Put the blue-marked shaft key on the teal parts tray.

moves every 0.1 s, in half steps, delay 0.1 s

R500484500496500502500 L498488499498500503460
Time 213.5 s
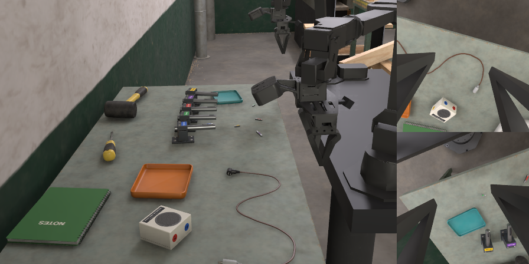C522 R571588651501600501494501400066 L555590443502600502494502400066

R501484513 L493490510497500505460
R502484533 L488492526497500508460
R506484564 L478494555497498512484
R508476594 L469492587497498519500
R509474618 L461492613495498526500
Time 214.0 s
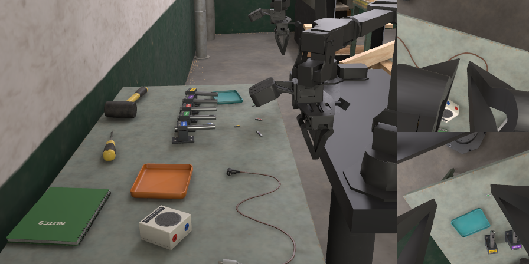C522 R572589659502600502495503400066 L552592450499600503496503400011

R510476634 L453496630496498528500
R512478642 L451498636496498528500
R514478643 L451496636497498529500
R511482646 L455494633497498529500
R507488650 L458492633498498532500
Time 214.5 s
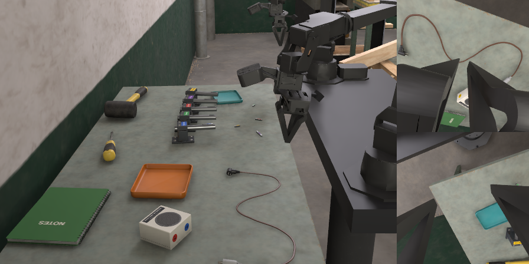C522 R574587686501600501495501400066 L543594475483599501499501400011

R503492648 L456492636497498529500
R504496644 L452494638497500529500
R506496621 L451496640497500529500
R507494595 L450498637497500529500
R504492563 L450498637498498532500
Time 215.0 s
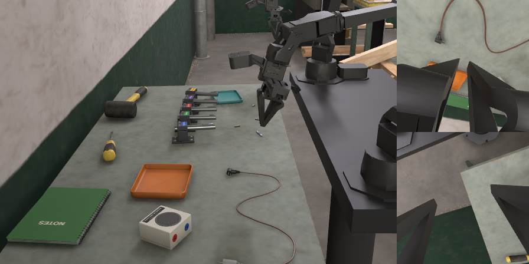C522 R574587713501600501495501400066 L534595503466594500502501400011

R504492534 L449496639498500532500
L448498638499500531500
L449502636499500528500
L450504637497500527500
L450498637497502529500
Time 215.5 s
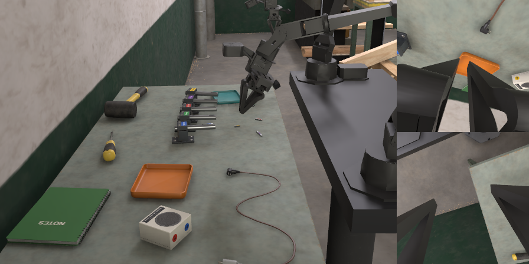C522 R574587717501600500494500400066 L525597530450587498506501400011

L450494635496502531500
R503492502 L451494626498502532500
L452500617498502525500
L453510615500504519500
L456518607
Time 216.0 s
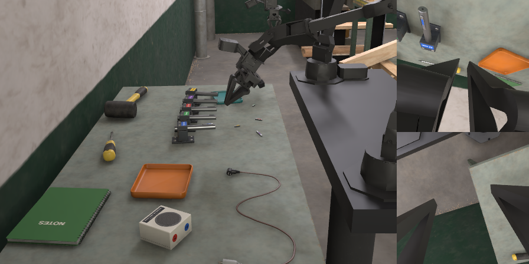C522 R574587717501600500495500400066 L516600554438578496507501400011

L460524593
L466520573
L474512555
L482502538
hold
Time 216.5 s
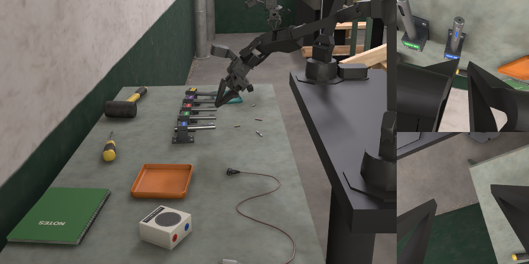C522 R574587717501600500495500400066 L511607568437577496506500400011

hold
L493484510502500504500
L492484509
hold
hold
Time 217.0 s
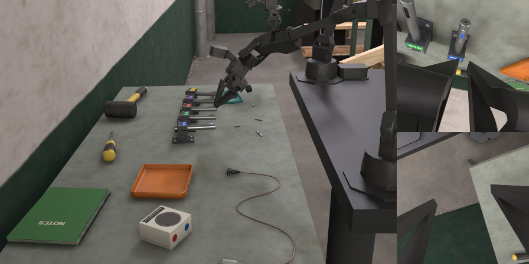C522 R574587717501600500495500400066 L511607569436577496506500400011

L486490507
L470496509501502503500
L457504510
L454510508502504504500
L461518505
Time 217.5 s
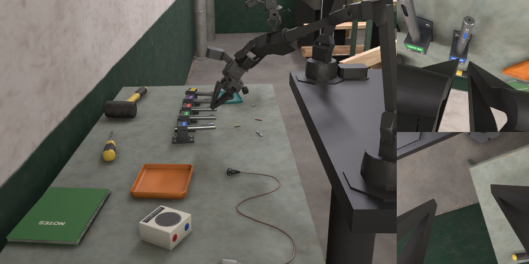C522 R574587717501600500495500400066 L507610570437577496505499400011

L474522507
L484520506
L489518505
L496514502
hold
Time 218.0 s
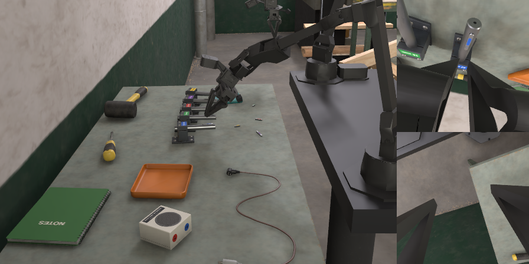C522 R574587717501600500495501400066 L504615570436577497504500400011

hold
hold
L497496501
L498504499503500502500
L501514498506500502500
L502520497508502503500
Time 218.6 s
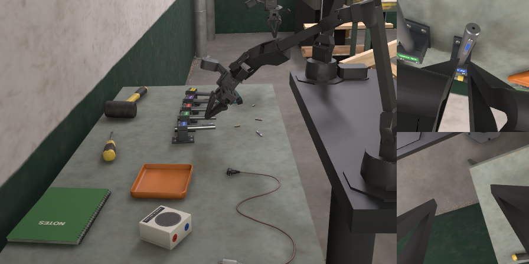C522 R574587717501600500495501400066 L504617570436577498504501400011

L501522496508502503500
L499520497
L498516499
hold
L499508497
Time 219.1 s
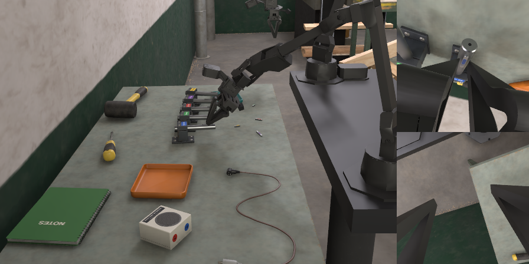C522 R574587717501600500495501400066 L505621570435576501504505400011

L499508497500500500488
hold
hold
hold
L498498499
L497482501
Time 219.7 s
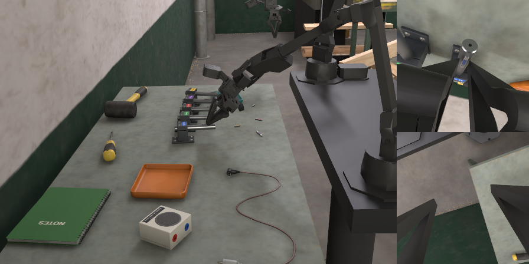C522 R574587717501600500495501400066 L505621570434576501503505400011

L496466502
L493450503
L493428503
L494400501
L496392502
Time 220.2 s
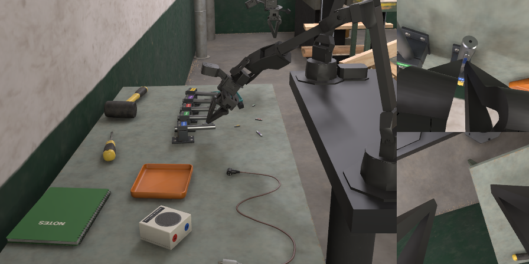C522 R574587717501600500494501400066 L505618570437578500503502400004

L496408502
hold
hold
hold
L496460524507506507500
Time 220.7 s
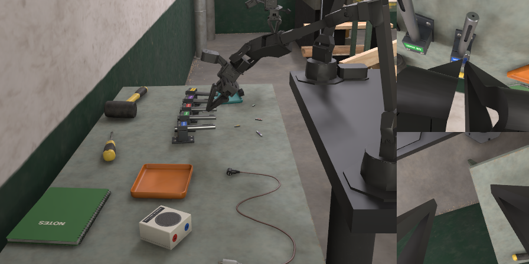C522 R574587717501600500494501400066 L505610570437578499504502400004

L501460546506512509500
L508462579506520509500
L517468609504528508500
L523476632504532505500
L530484644504534505500
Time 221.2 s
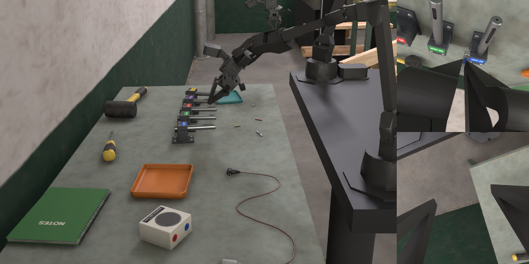C522 R574587717501600500494501400066 L507608580436577507493503400004

L528488643504534505500
L526492639504536505500
L524492635504540505500
L523490632505542503500
L525490641507544504500
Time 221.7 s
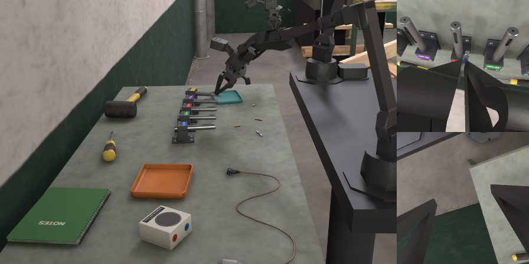C522 R574588717501600500494501400066 L514609609440576524465502406004

L528492650507544504500
L531492657507544504500
L534492656507544504500
L530492644508544503500
L524494628506542502500
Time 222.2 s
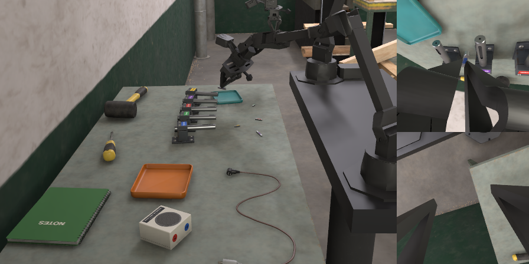C522 R574588717501600500494501400066 L520612638449575542438502422004

L520500616506534502500
L518504607506526502500
L520514597
L521520585
L517520566
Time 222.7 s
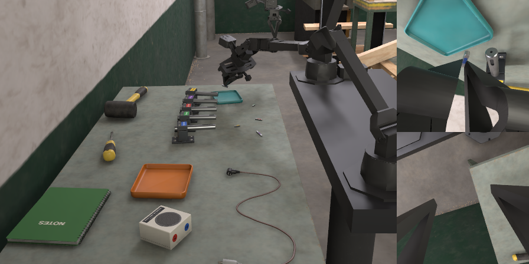C522 R574588717501600500494501400066 L523618657458575551425503434004

L508512546
L501498527
L496486514
hold
hold
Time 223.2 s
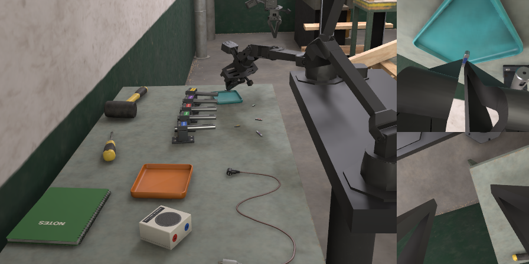C522 R574588717501600500494501400066 L525623662458575551425503434004

L497492505
L497510505
L497526505
L499536504
L498532503
L498524503
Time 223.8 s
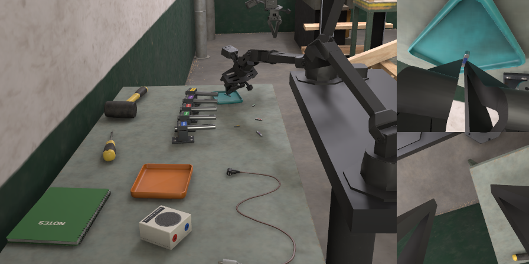C522 R574588717501600500494501400066 L525629663458575551425503434004

L498510503
hold
hold
L500498500
L499486502498500499510
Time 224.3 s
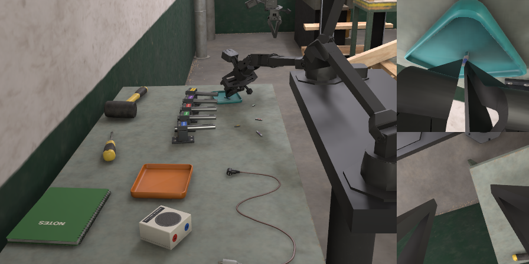C522 R574588717501600500494501400066 L524630663457573553425503434004

L499484502498500499507
L498474503
L495452504
L492424504
L498392496
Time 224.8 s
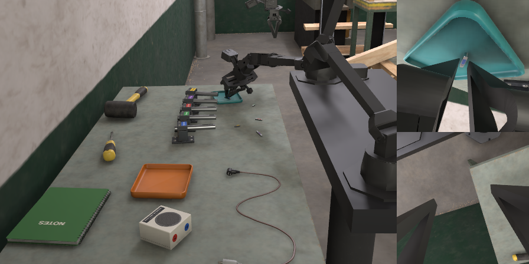C522 R574588717501600500494501400066 L525630663458575551425503434011

L504368486506500502519
L513344470
L516324461
L519342457
L518372462
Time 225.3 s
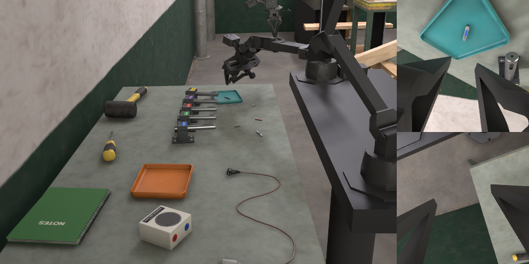C522 R574588717501600500494501400066 L527614659459576550424503435030

L513404473
hold
hold
hold
hold
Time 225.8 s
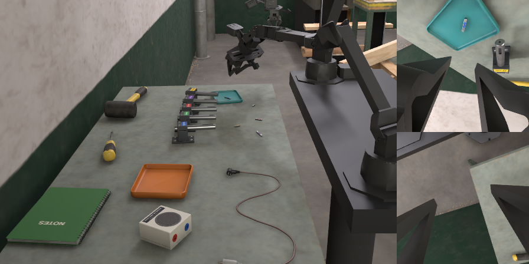C522 R574588717501600500494501400066 L529607655459576550424503435030

hold
hold
hold
hold
hold
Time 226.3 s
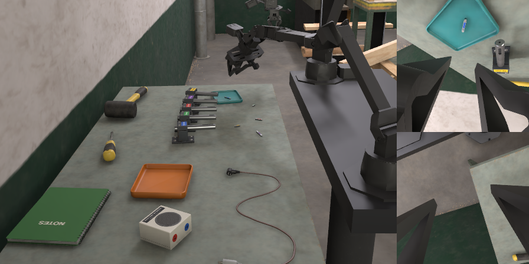C522 R575588717501600500494501400066 L529607655459576550424503435030

hold
hold
hold
hold
hold
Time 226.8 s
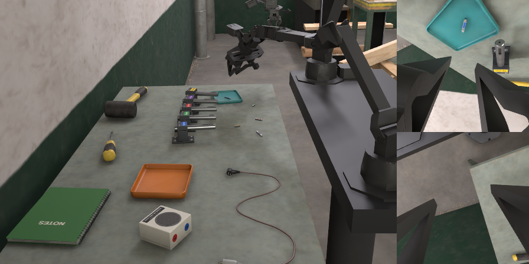C522 R575588717501600500494501400066 L529607655459576550424503435030

done
